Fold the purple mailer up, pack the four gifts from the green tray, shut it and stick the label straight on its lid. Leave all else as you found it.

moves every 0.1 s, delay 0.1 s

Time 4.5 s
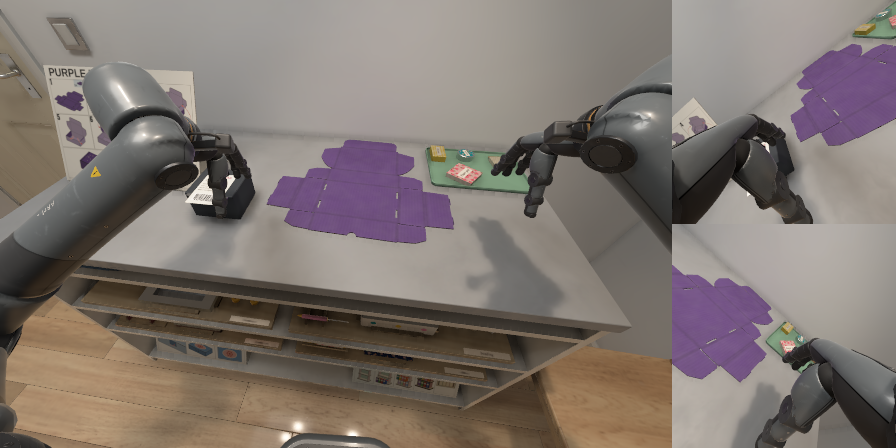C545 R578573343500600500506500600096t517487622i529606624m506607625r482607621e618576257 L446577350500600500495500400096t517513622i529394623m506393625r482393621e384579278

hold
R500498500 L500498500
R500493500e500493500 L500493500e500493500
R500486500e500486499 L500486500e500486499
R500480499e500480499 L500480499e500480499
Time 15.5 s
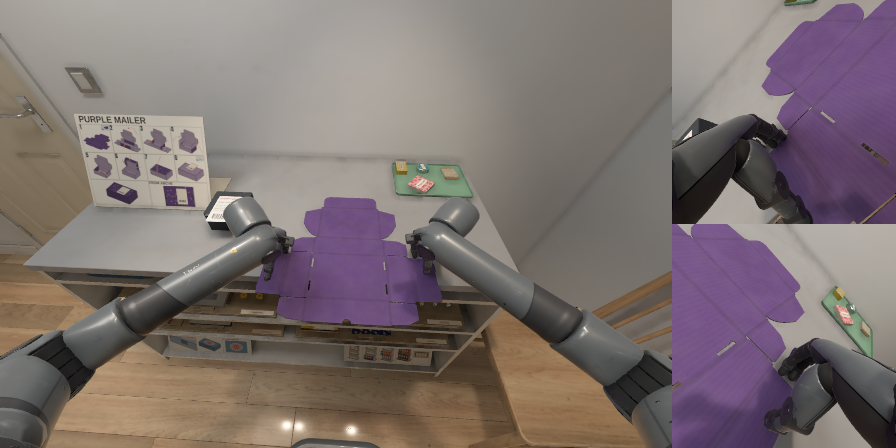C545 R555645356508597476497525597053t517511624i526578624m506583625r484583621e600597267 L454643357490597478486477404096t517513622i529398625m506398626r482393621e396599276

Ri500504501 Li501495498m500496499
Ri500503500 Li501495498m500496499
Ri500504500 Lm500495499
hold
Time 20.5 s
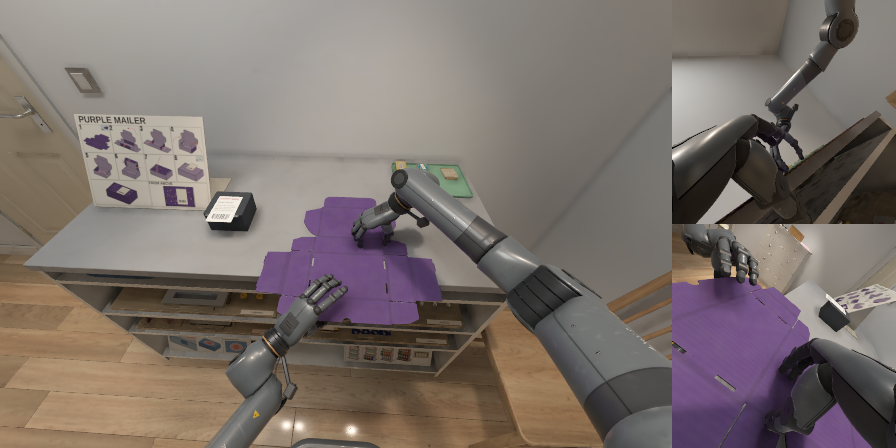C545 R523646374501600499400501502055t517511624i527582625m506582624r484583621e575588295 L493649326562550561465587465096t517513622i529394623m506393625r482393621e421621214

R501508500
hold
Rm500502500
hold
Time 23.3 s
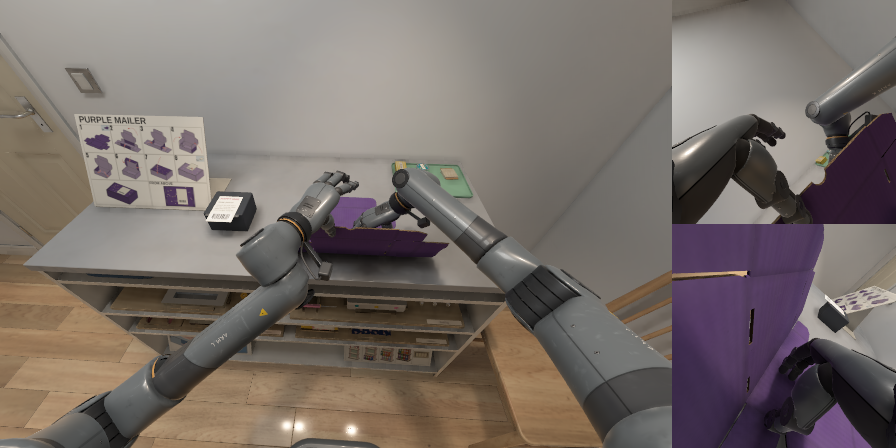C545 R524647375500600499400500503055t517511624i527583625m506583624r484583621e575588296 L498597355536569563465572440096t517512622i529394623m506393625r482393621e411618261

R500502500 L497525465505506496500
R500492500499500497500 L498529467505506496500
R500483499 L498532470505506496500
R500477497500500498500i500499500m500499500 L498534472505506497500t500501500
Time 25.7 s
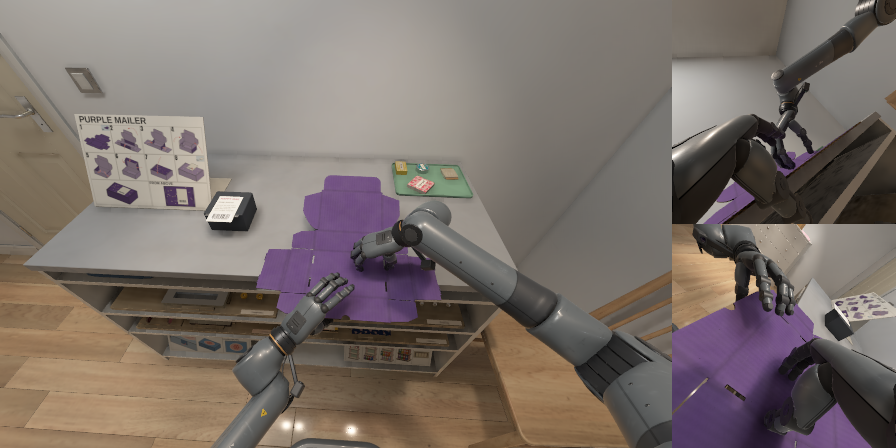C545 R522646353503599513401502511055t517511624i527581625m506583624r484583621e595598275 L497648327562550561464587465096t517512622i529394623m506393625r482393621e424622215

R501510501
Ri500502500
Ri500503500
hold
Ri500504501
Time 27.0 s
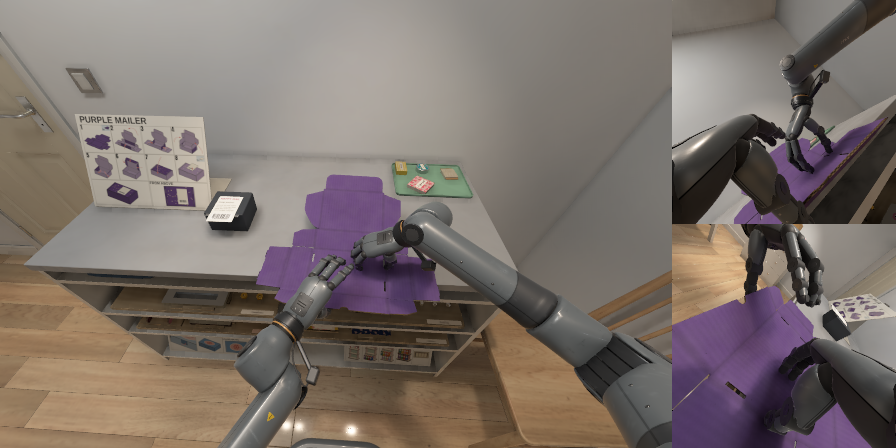C545 R522646353502599514401500511055t517511624i527582625m506583624r484583621e595598274 L496634331541566563465575444096t518517620i529394623m506393625r482393621e426621211

L501487521489486506500t499493503e509510524
L500491523489486506500t499491503e510510529
L499494524489486505500t499491503e510510534
L499497525488486504500t499491503e511509539
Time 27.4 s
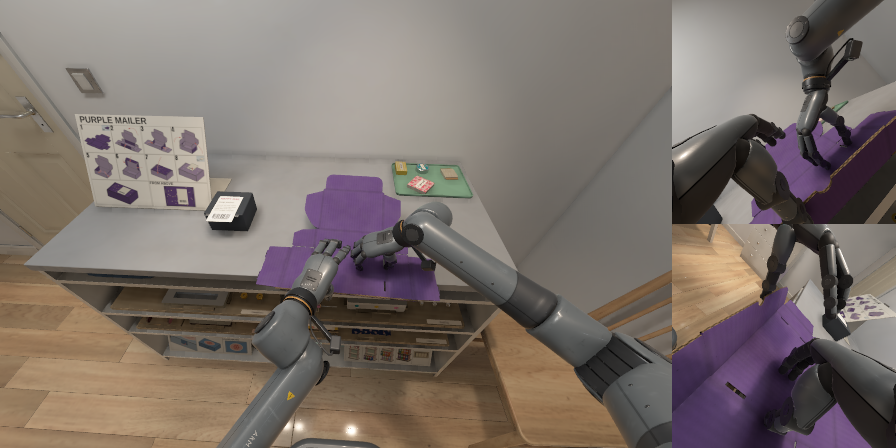C545 R522646353502599514401500511055t517511624i527582625m506583624r484583621e595598275 L496630340522578558473562427096t517516621i529394623m506393625r482393621e431624220

L499502526488486504500t500491503e511507542
Ri501505500 L498506529487486503500t500491503e508504547
L498510531488488502500t500491503e505501549
L499513528490492502500e499498543
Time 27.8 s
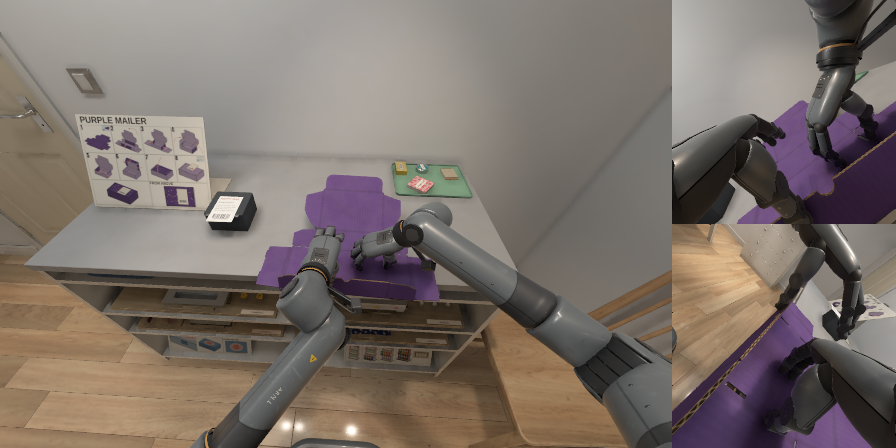C545 R522646354502599514401500512055t517511624i527582625m506583624r484583621e595598275 L494630350507588546488547413096t517514622i529394623m506393625r482393621e435627238

L500514523493495502500e495496533
L499511515e492496521
L499506506t501494502i499507502m500503500r500503500e491498509
L499498494503502500500t501497501i499508501m500505500r500505500e488500496
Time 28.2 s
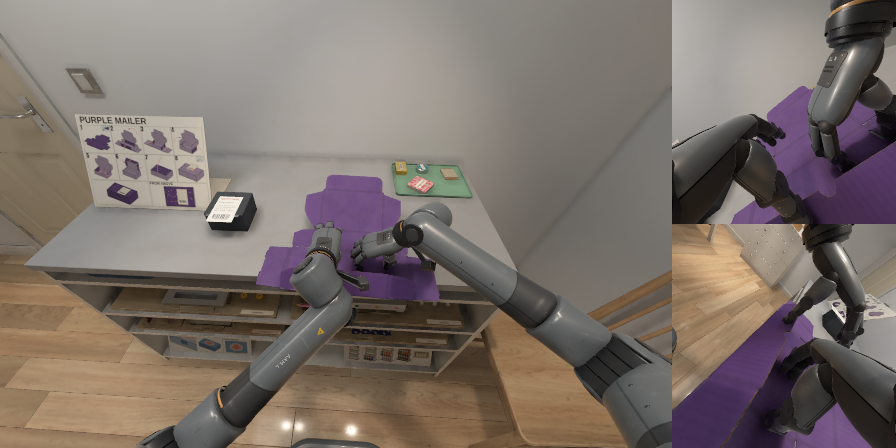C545 R522646353502599514401500511055t517511624i527582625m506583624r484583621e595598274 L494634357503592539493539408096t516513622i529394623m506393625r482393621e434626252

L499491484506505499500t500498501r500505500
L500488476509509499500i500502500m500505500r500505500
L501486473511512498500t500499500m500499500r501506500
L501479475511512498500t500492502i500504501m500501500r501506500
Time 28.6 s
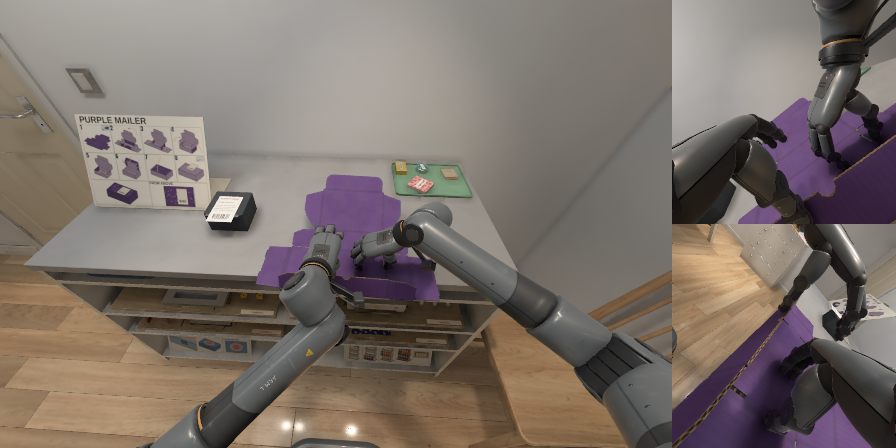C545 R522646353501599514401500511055t517511624i527582625m506583624r484583621e595598274 L494629349508587548485549414096t516513622i528402625m506399625r483400621e427626247

L501474482509511498500
L502475500504508499500t500492502m500503500r500498500
L504481519498505500500t500494502i500502500m500503500e495496531
L506490539493503501500t500501500i500497499r500498500e505495550
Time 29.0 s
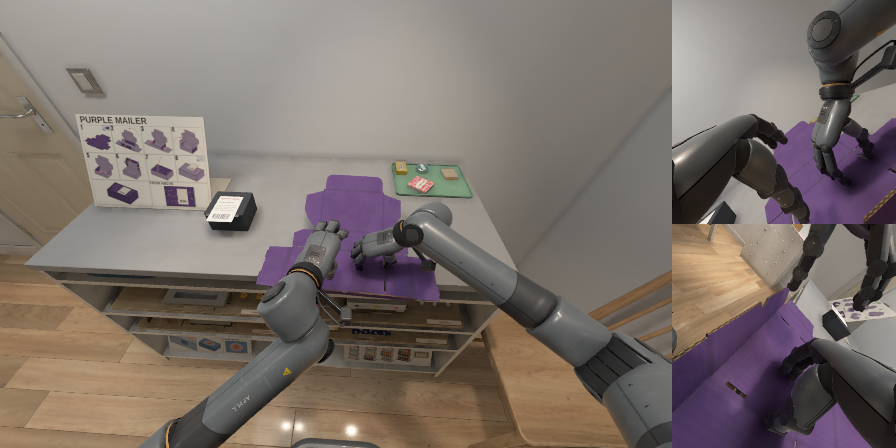C545 R522646354502599514401500512055t517511624i527582625m506583624r484583621e595598275 L496618345517582555476557422085t517505624i528406626m506400625r483403621e419624242

R501513499i500505500 L507496552490501502500t500501500i500499500e514492559
L508498556488500503500t500491502i500505501m500504500e519488560
L508497557488499503500t500501500i500499500m500501500e521483558
L507498557488499503500t500495501i500502500m500502500
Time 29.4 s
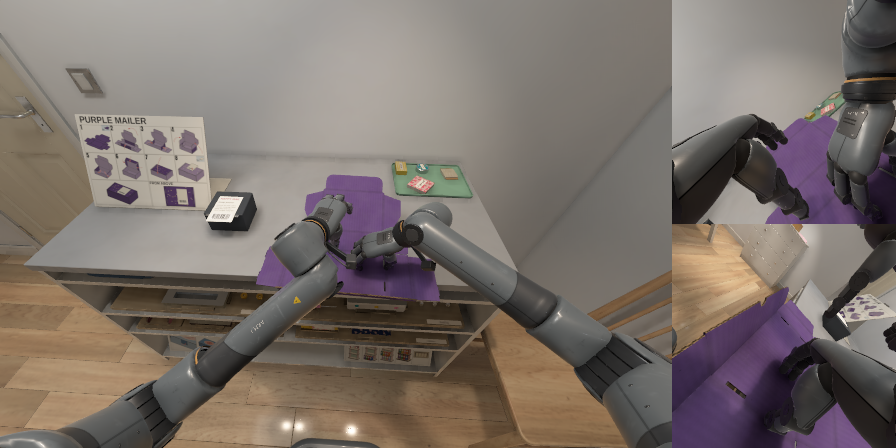C545 R522646353502599514401500511055t517511624i527582624m506583624r484583621e595598274 L499615365515590542473544414078t517500625i528407626m506404625r483402621e424621265

Ri500505501 L507498558488499503500t500491501i500504500m500503500
L507499558489499503500t500504498i500496499m500498500
L507500557489500502500t500507498
L506503555491500502500
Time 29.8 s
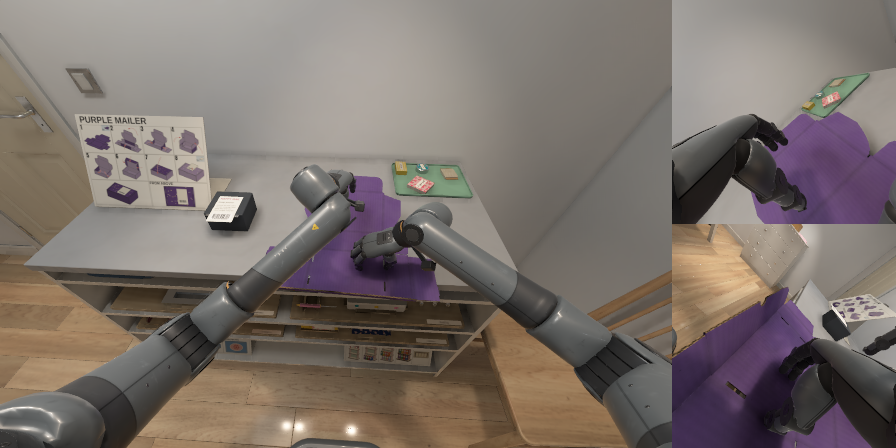C545 R522646353501599514401500511055t517511624i527582624m506583624r484583621e595598274 L502614388510596526473527408077t517498625i528406625m506404625r483402621e434610288

L505507552494499502500e521463534
L504512549497499501500e515462529
L503515547499500500500e514462525
L501516544e520463521
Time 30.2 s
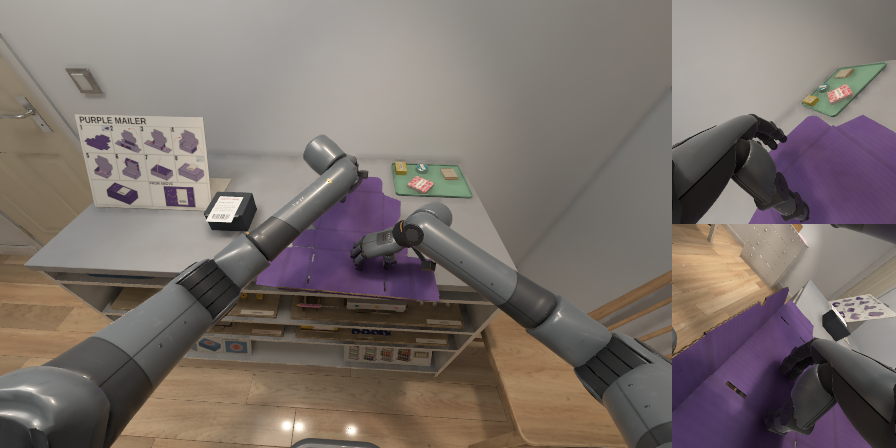C545 R522646353501599514401500511055t517511624i527582624m506583624r484583621e594598274 L504616409508598517473518406086t517504624i528402625m506402625r483402621e443594303

L501516541e530463516
L500511528e525473509
Ri501506501
R501512498
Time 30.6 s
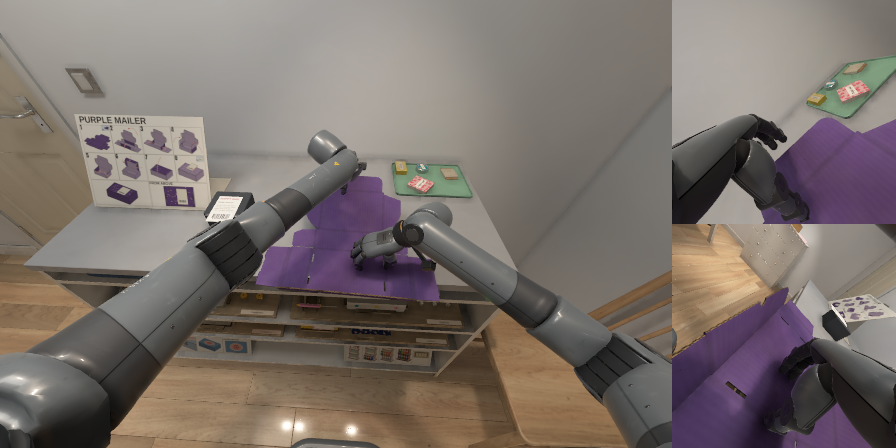C545 R522646353501599514401500511055t517511624i527583625m506583624r484583621e594598274 L505620422509598517473518406086t517505624i528402625m506402625r483402621e454578310

hold
hold
hold
L500503503
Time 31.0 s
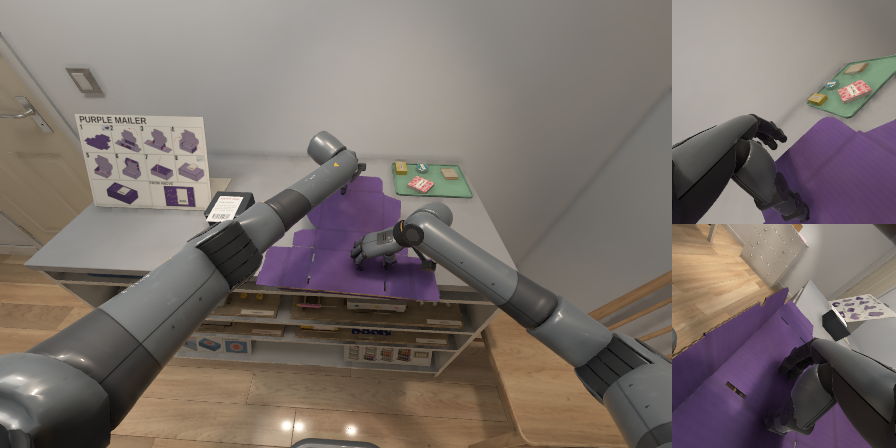C545 R522646353501599514401500511055t517511624i527582625m506583624r484583621e595598274 L505620422509598517473519406086t517505624i528402625m506402625r483402621e454578310

L499504503
L499504503
hold
hold
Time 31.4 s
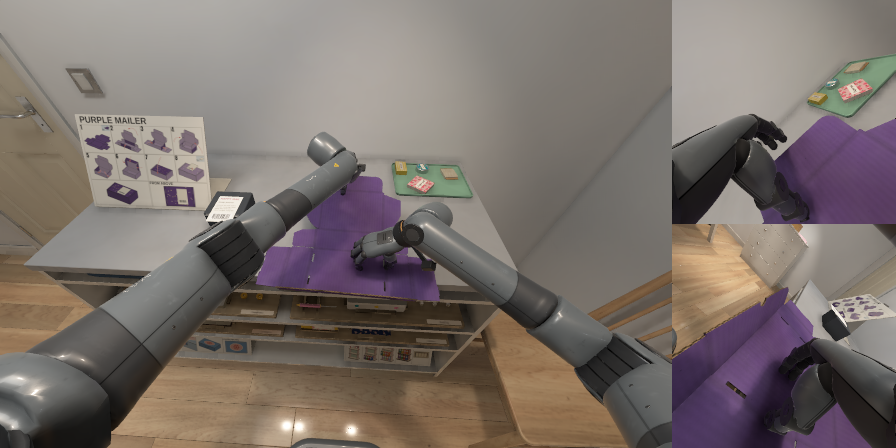C545 R522646353501599514401500511055t517511624i527582625m506583624r484583621e595598274 L504621422509598517473519406086t517505624i528402625m506402625r483402621e455578310

hold
R500512498 L498501501 B501500499
R498512496499499497500 L495501498500499500500 B503500496
R496513493 L493502496 B506500492
R495513490499499497500 L493503494 B509500488
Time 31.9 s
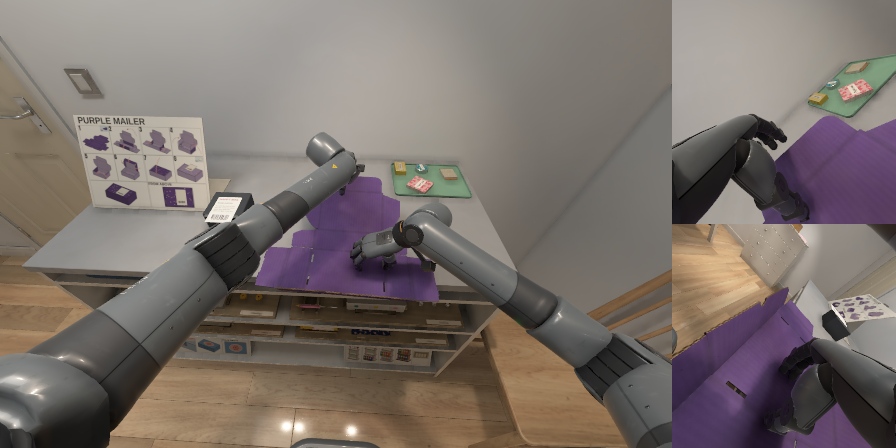C545 R521646353501599514401500511055t517511624i527583625m506583624r484583621e594598274 L503621421508598518474519405086t517505624i528402625m506402625r483402621e453579310

R496513489 L494502493499499500500 B510500486
R497513490499498497500i500503500 L494502493 B509500487
R497512493499498496500i500499500 L492501496500499500500 B506500491
R496512496499498496500i500495500 L489501499500498500500
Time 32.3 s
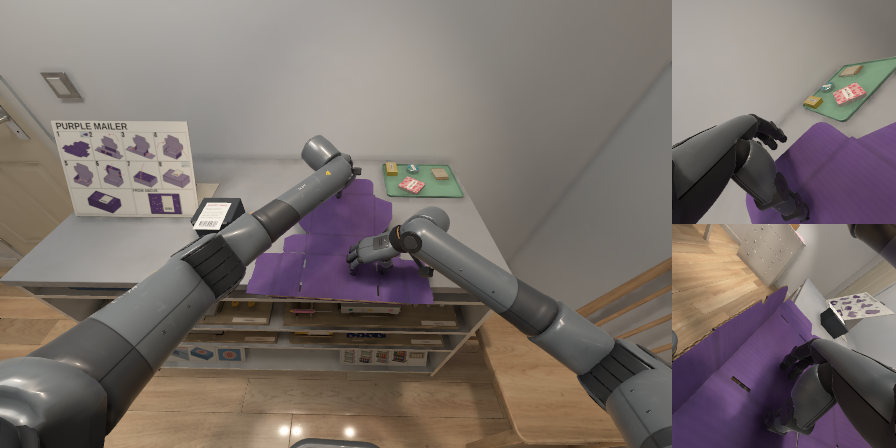C545 R519646349500599514400499510059t517511624i528590625m506583624r484583621e595599272 L501621418508598517474519405086t517505624i528402625m506402625r483402621e447584308

R494511498499498496500i499492500 L487501500500498500500
R494511499i499492500 L488501500
R496512499499498496500i499494501 L493501501500499500500
Ri500496501 L497501502
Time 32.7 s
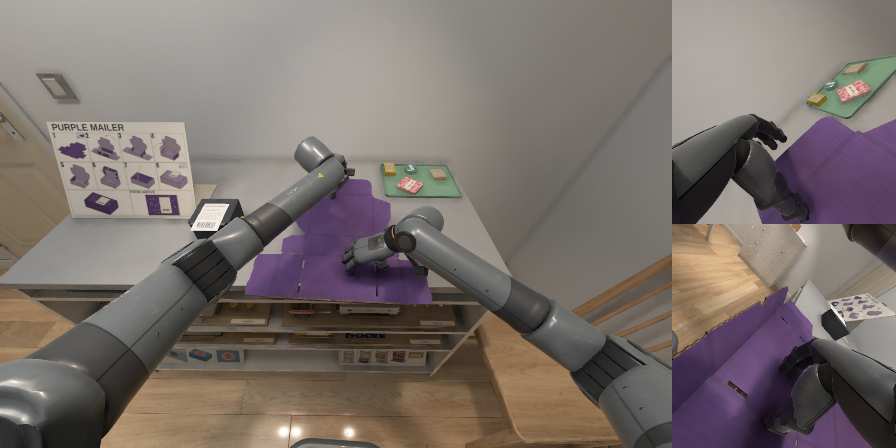C545 R516646349500599514400499508055t517511624i527583624m506583624r484583621e594599274 L496621418508598518477520405086t517505624i528402625m506402625r483402621e443586308

L499502502
hold
R503512498499500496500i500500501 L501502502
hold
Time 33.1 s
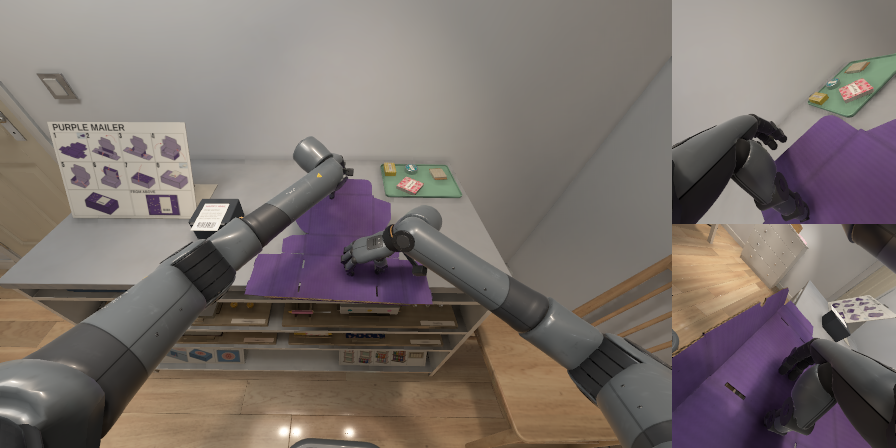C545 R515646349500599514400499507054t517511624i527581624m506583624r484583621e593599275 L495621418508598518477519405086t517505624i528402625m506402625r483402621e442586308

Ri500501501
L501505502t500497500i500503500m500503500r500503500
L502518502500502500500t500496501i500504501m500501500
Ri500502500 L503526500499504500500t500501500i500501500r500501500
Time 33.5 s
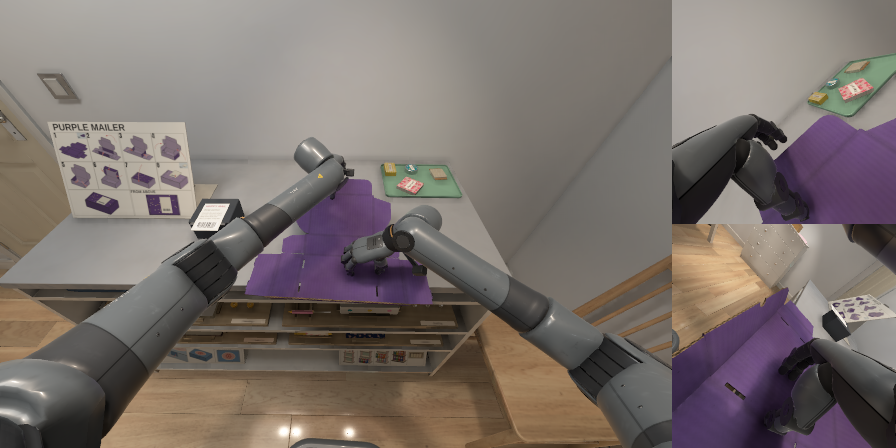C545 R515646349501599514400500507054t517511624i527581625m506583624r484583621e593599275 L496623418508598518477520405083t517503624i528404625m506403625r483404621e443586308

L502521495t500498500i500502500m500501500r500501500
L501508490t500491501i500505501m500503500r500505500
Ri500502501 L500495486499499500500t501481501i499513502m500506500
L501485485497499500500t501477500i498520502m500507500
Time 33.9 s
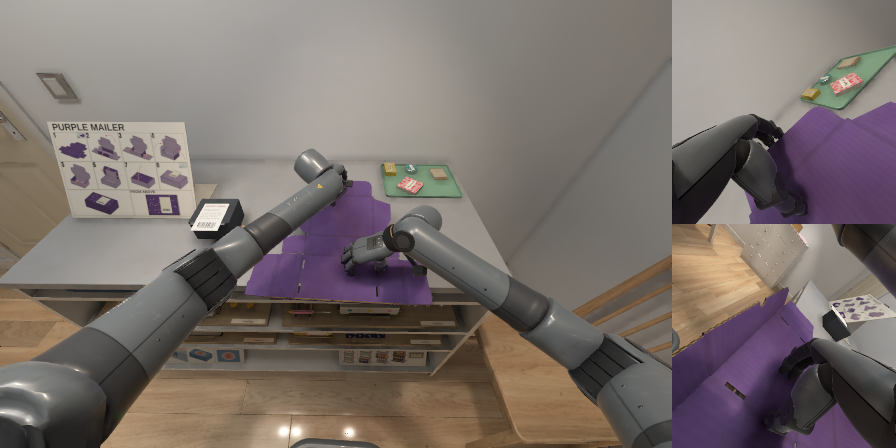C545 R515646349501599514400500507054t517511624i527581624m506583624r484583621e593599274 L496628415508598518475519405080t516498625i529397623m506405625r483407621e442589306

Ri500503501 L502480484496499501500r500504500
Ri500504501 L502479484495499501500t501489499i498523502m500507500
L501479484495499501500t499517499i499513501m500502500r500505500
L501480483495499502500t499514499i499515501m500504500r500504500
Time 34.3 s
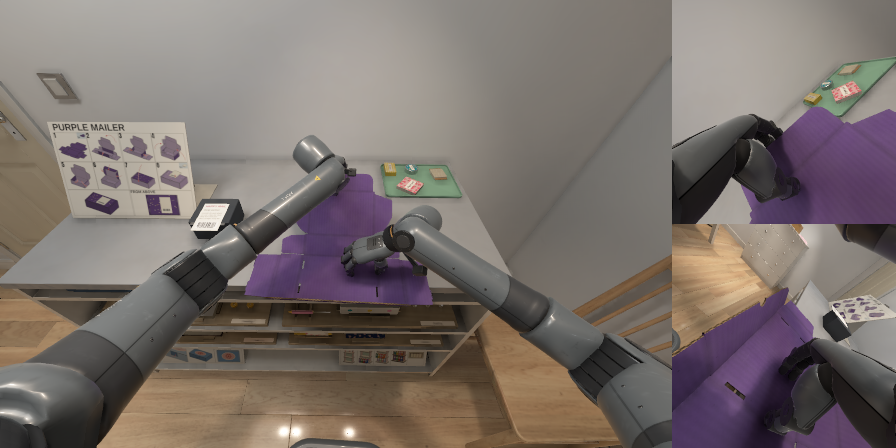C545 R515646349501599514400500506055t517511624i527581625m506583624r484583621e593599274 L496617410508599514478516404052t518477624i528404624m506412625r484411621e438590305

Ri500504501 L501482482495498502500i498516501
L501483482495498502500t500500499i499505501m500504500r500503500
L501484481495499501500t500499500i500505501m500500499r500503500
Ri500504500 L500481483496498501500t500494500i500502501m500501500
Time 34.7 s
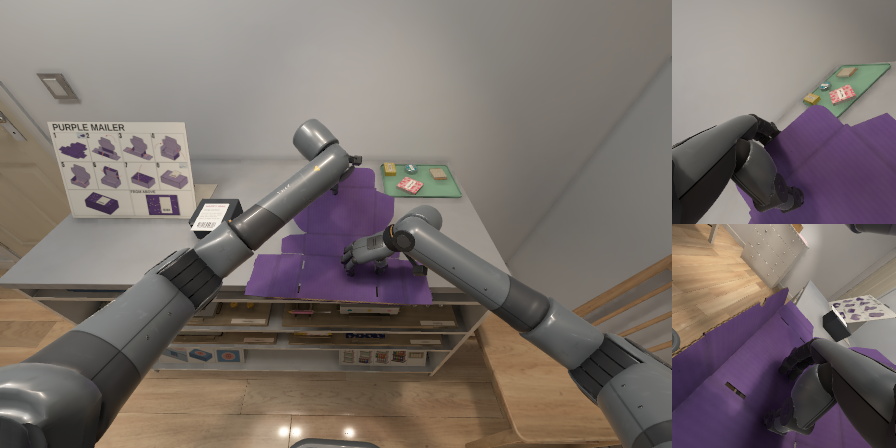C545 R516646349501599514400500506055t517511624i527582625m506583624r484583621e593599275 L497609402506599509480510402060t517490624i527412625m506416625r484416621e436590306

Ri500504500 L499482483497498501500t501487499i500507500m500503499e494497501
L499483483498498501500m500503500e493498500
L499485482498498501500t501484498i499509500m500504500
Ri500504501 L499485481497497500500t500493499i500504500m500502500
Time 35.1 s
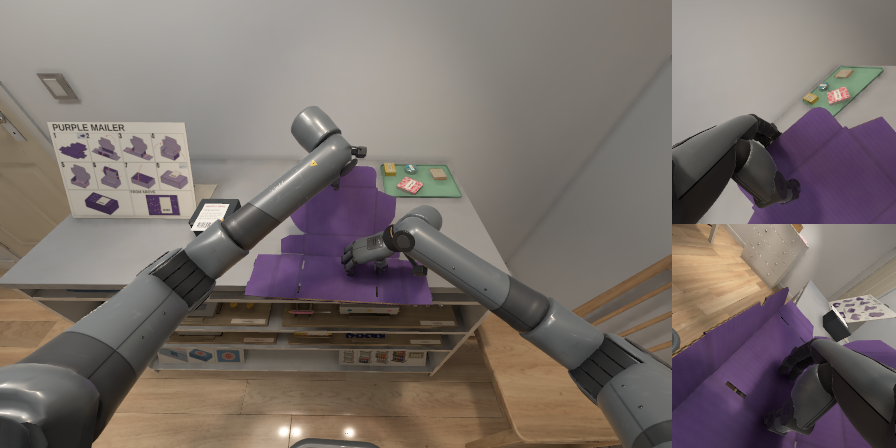C545 R516646349501599514400500507055t517511624i527582625m506583624r484583621e593599275 L497601393504600506483507402044t518479623i527417625m506418624r484417621e434589305

L499487480497497500500t500493499i500505500m500502500
L499489480497498501500t500501500i500501500m500500499
L499491480498498501500t500498500i500502500m500501500
L499492480498497500500t500502500i500499500m500499500
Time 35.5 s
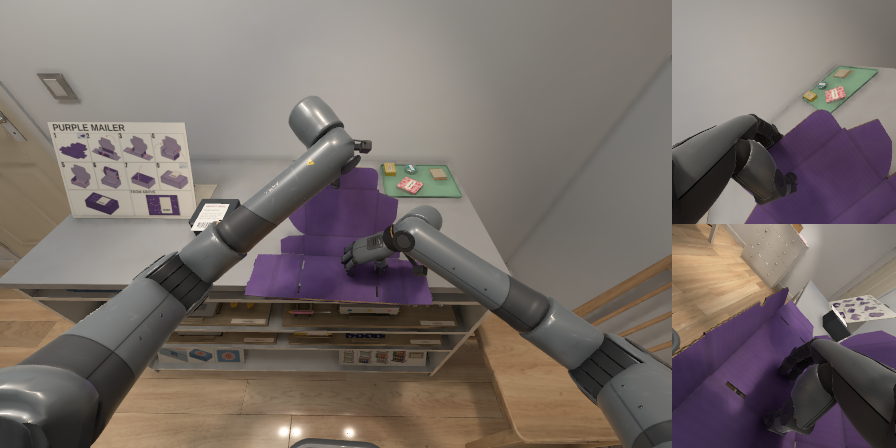C545 R516646349501599514400500506055t517511624i527582625m506583624r484583621e593599275 L496595384504600503487503401034t518472622i526421625m506420624r484417621e432591305

L499493479497497500500t500498500i500502500m500501500
Ri500505500 L499494478497498500500t500501500i500499500m500499500
L499496478498499500500t500498500i500502500m500501500
L498498478t500502500i500501500m500499500
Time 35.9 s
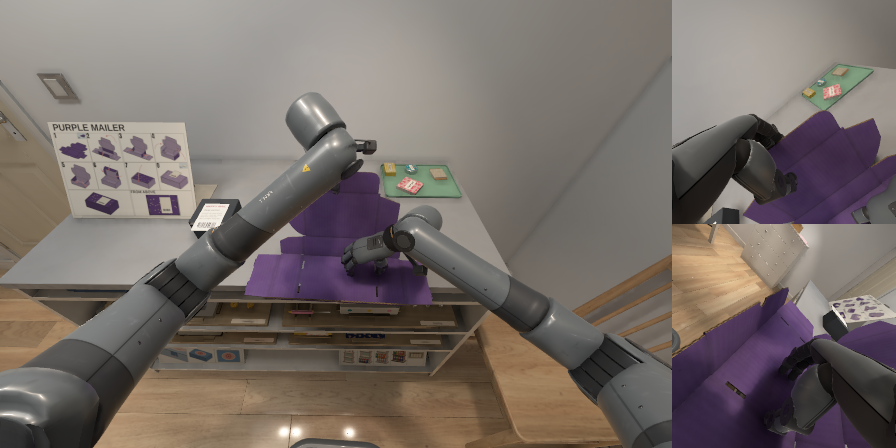C545 R516646349501599514400500506055t517511624i527582625m506583624r484583621e593599275 L496592374504600501491501400035t518472622i527420625m506420624r484417621e432593303

L498500478t500498500i500503500m500501500
L498501478t500502500i500501500m500499500
L498501479t500498500i500502500m500501500
L499501482501499500500t500497499i500503500e494505495
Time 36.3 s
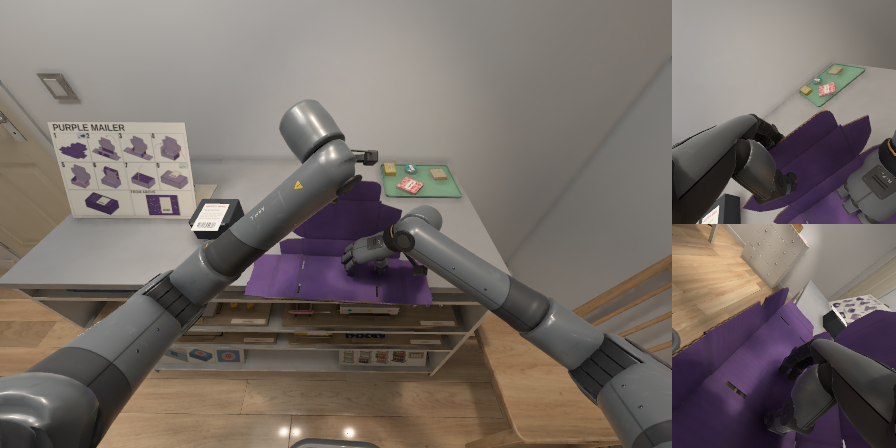C545 R516646349501599514400500506055t517511624i527582624m506583624r484583621e593599275 L495591364504600501491501400034t518472622i526421625m506420624r484417621e430597300

L499502491504499500500t501486496i499514498m500512499r500503500
L499503498507499500500t501486496i499514497m500513499r501509500
L499503501508498499500t501489497i499512497m500511499r501513500
L499502501507499499500t500493498i499509498m500508499r501513500
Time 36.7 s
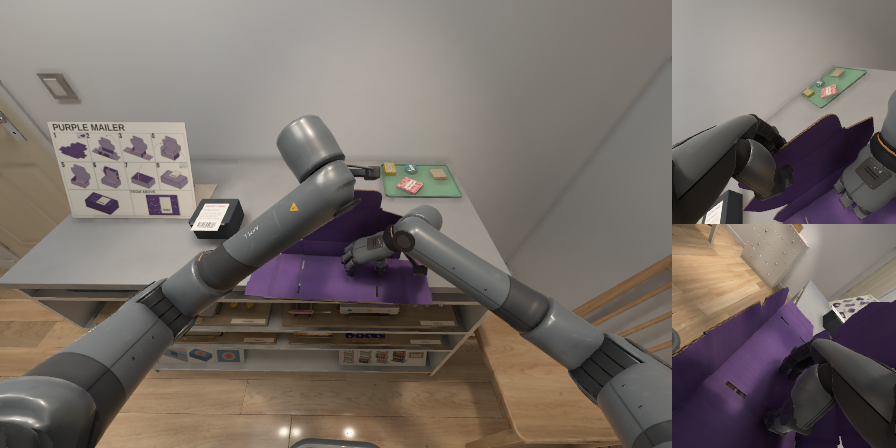C545 R516646349501599514400500506055t517511624i527582624m506583624r484583621e593599275 L495591360504600508493509401010t518459619i525432623m506432623r485423621e427599297

L499501502504500500500t500495499m500506499r501509500
Lt500496499i500506499m500505499r501506500
L500501502t500496499i500505499m500504500r500505500
Lt500495499i500505499m500504500r500504500
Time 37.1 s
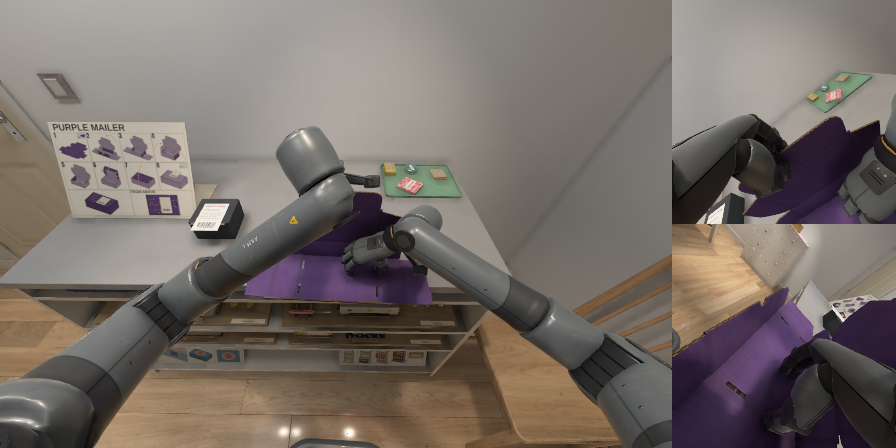C545 R516646349501599514400500507055t517511624i527582624m506583624r484583621e593599275 L495591360504599514494514401001t518455618i525438622m506437622r486434621e425600296

Lt501494499i500506499m500504500r500503500
Lt501493498m500505499r500503500
Lt501492497i499507498m500506498r500503500
L500504502i499508498r500503500
Ri500505501 L500505502t501491497r500504499
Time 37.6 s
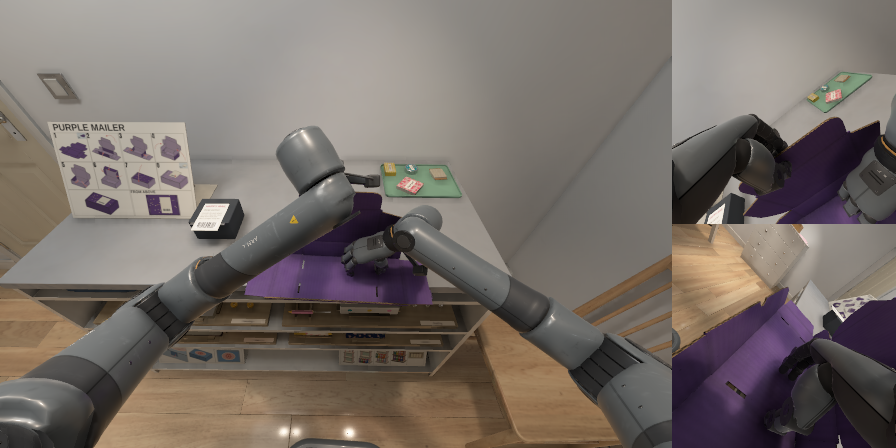C545 R516646349501599514400500507055t517511624i527582624m506583624r484583621e593599275 L495591360504599514494514401000t518454619i525439623m506439623r486439621e425600296

L499506502t501491496
Lt502490496m500506499r500504499
L500506503
hold
L500507503
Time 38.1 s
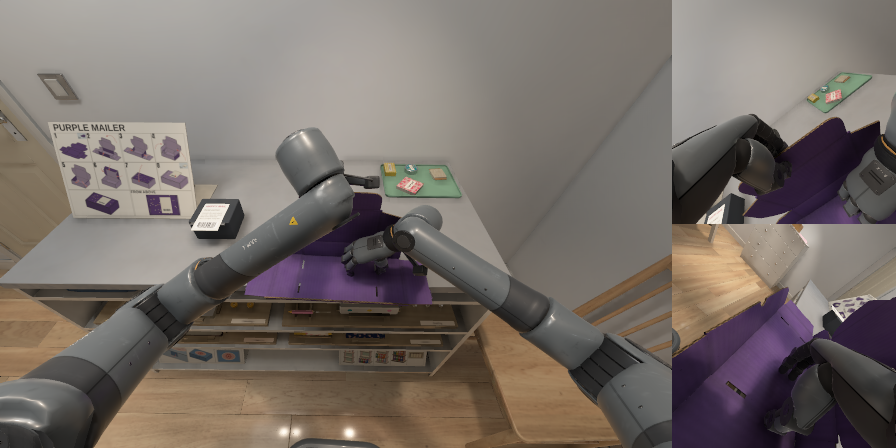C545 R516646349501599514400500507055t517511624i527582625m506583624r484583621e593599275 L495591360504599515493515401000t518455619i525440623m506440624r486440621e425600296

Lt502489495i499508498m500506498
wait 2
R505497499498501498500t500496500i501510500m500504500r500504500
R512492495497504498500t500490500i502517499m500510500r499510500 Lt502488495m500507498
R526490491496508501500i501511499m500509500r499509500
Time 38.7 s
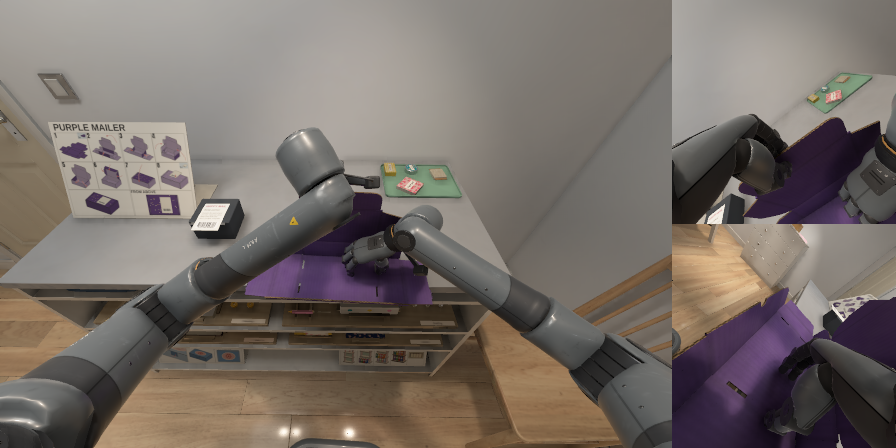C545 R517645349501599513400500507058t517510624i527587625m506584624r484584621e594599274 L495591360505599515493515401000t518455619i525440624m506440624r486440621e425600296

R540492487495511503500i500501500
R548493489494513505500i500496500 L499506500
R549494494493513505500
R549494501492513505500i500498500 Lt502487494i499508497
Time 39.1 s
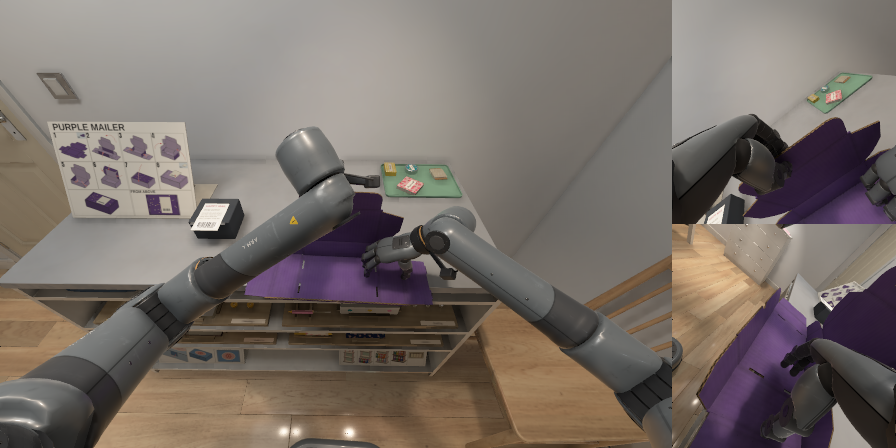C545 R531641344499600506403497522076t517501624i528594625m506593624r483592621e604596264 L495591360505599515493515401000t518455620i525440624m506441624r486440621e425600296

R548494509491513504500
R543494519491513504500
R537494529491513504500 L500506501
R522494539492511503500
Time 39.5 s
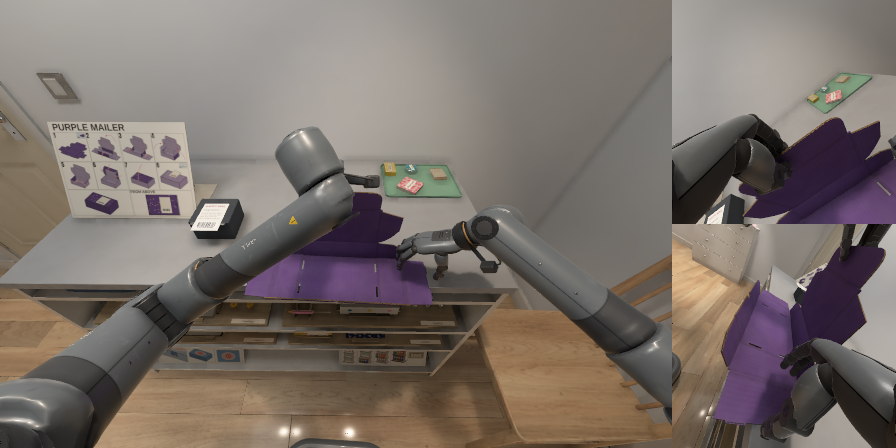C545 R549639345493600496408495539075t517501624i528592625m506593624r483593621e609592259 L495591360505599514493515401000t518455620i525441623m506441624r486441621e425600296

R508495543493509503500
R500497529495506502500
hold
R500500501
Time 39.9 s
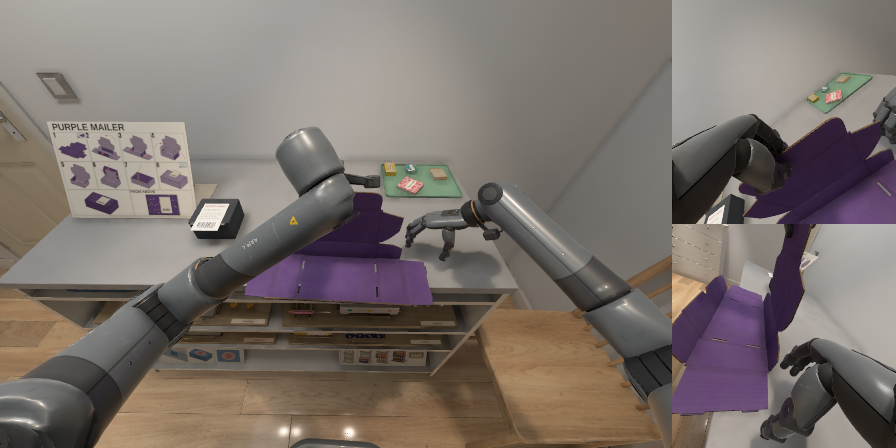C545 R557636360486598486416495554075t517501624i528592625m506593624r483593621e604591270 L495591360505599515493515401000t518455619i525441623m506441624r486441621e425600295

R500500500501500499500
R500501501
R499503503 Lt502486494m500507497r500502500
R493510509501500501500
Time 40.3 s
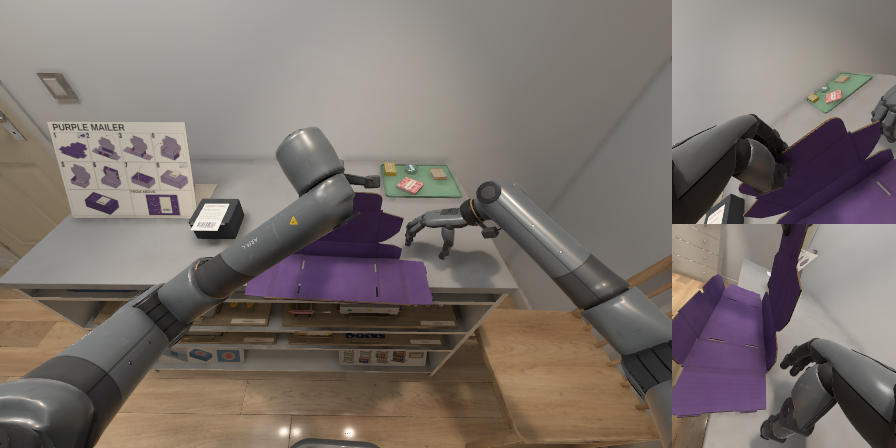C545 R557636361486598486416496554075t517501624i528592625m506593624r483593621e604591271 L495591360505599514493515401000t518455620i525441623m506441624r486440621e425600296

R485516514501499502500
R478515507501499502500
R477508496502500502500
R488504480505501503500
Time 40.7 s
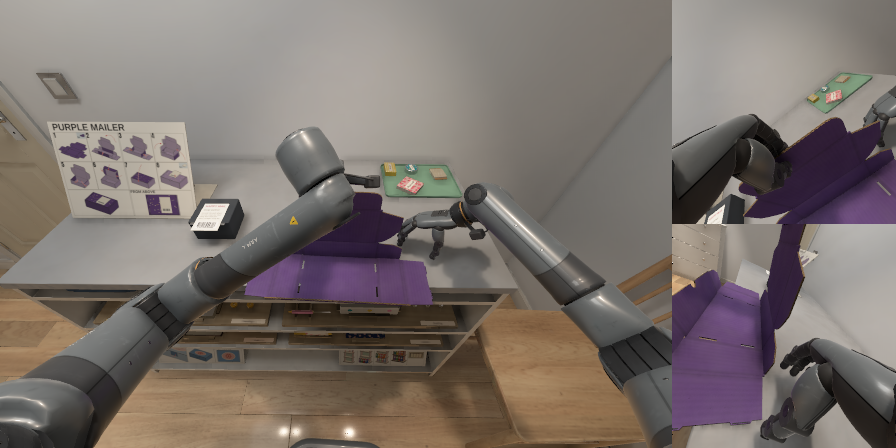C545 R552641364484598487416493553075t517501624i528592625m506593624r483593621e599593274 L495591360504599515493515401000t518455620i525440623m506441624r486440622e425600295

R499502470508501504500
R499501466510499503500
R491500468510497501500
R481500474508495497500
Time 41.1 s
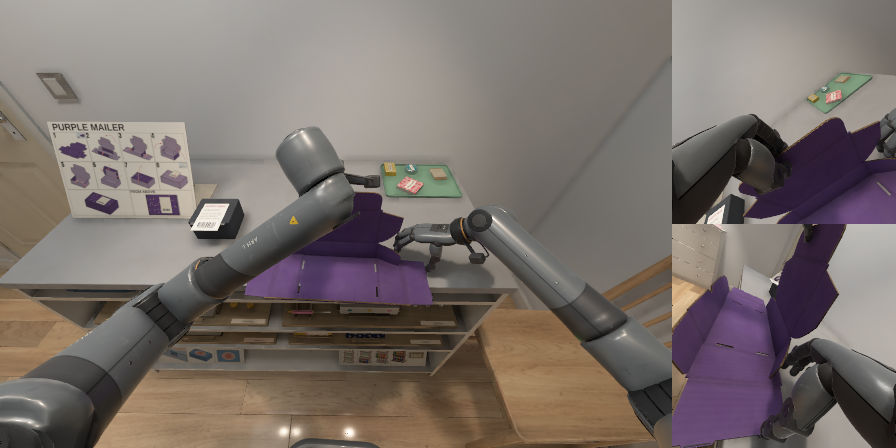C545 R548642354480598498416484552075t517501624i528593625m506593624r483593621e605597260 L495591360504599514493515401000t518455620i525440623m506441624r486440622e425600296

R473500480505493494500
R469500484503491492500
R468501486503490491500
R471501492504489490500
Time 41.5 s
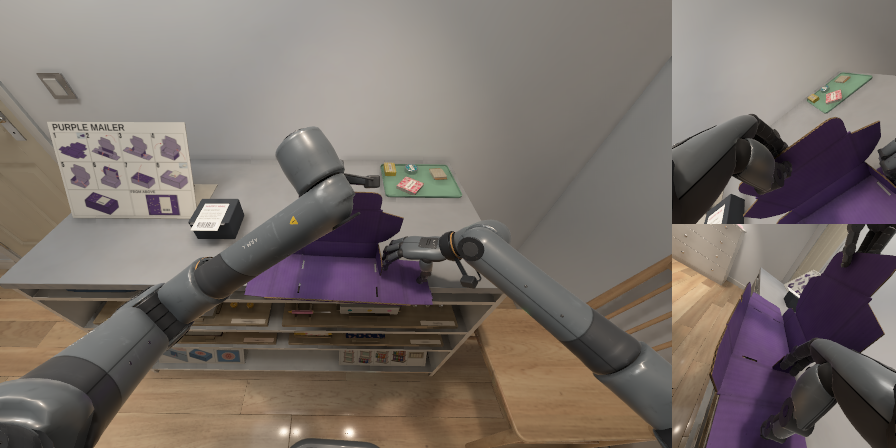C545 R538641344487599506411486543075t517501624i528592625m506593624r483593621e607598255 L495591360504599514493515401000t518455620i525440623m506441624r486440622e425600296

R474501499504488489500
R478501508504488490500 Lt503486494m500508497r500503499
R483501515504489493500
R488501517503491497500
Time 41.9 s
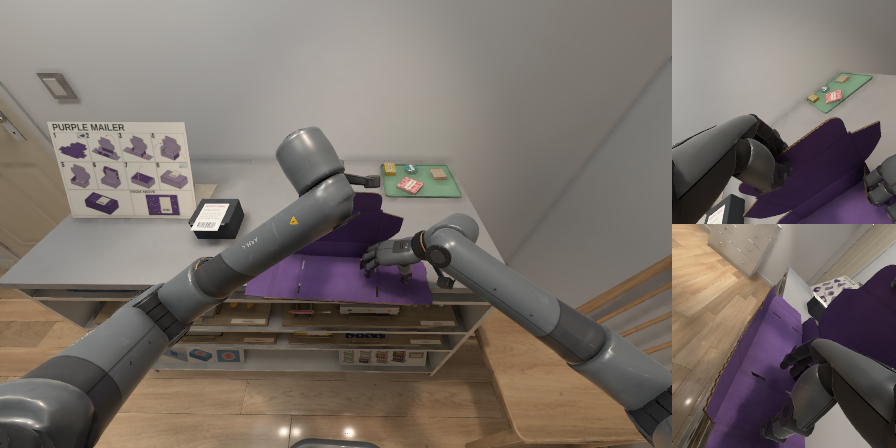C545 R528642343501599511404498526075t517501624i528592625m506593624r483592621e603598263 L495591360504599515493515401000t518455620i525440623m506441624r486440622e425600296

R492501516501494499500
R495501510501497500500
R500500503
R510496490499501504500
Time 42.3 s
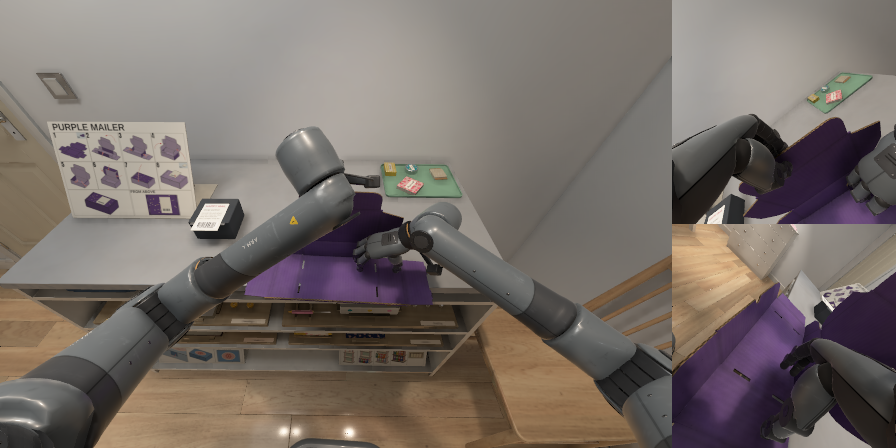C545 R524642349503599514401500517075t517501624i528592625m506593624r483592621e599597270 L495591360504599515493515401000t518455620i525440623m506441624r486440622e425600296

R518492481499502508500t500502500i500497500m500497500r500498500 Lt503485493r500502500
R514490486502500507500t500503500i500498500m500499500
R505489497506498503500t500510500i500494500m500497500r500495500
R498489506508497500500t500519500i499490500m500494500
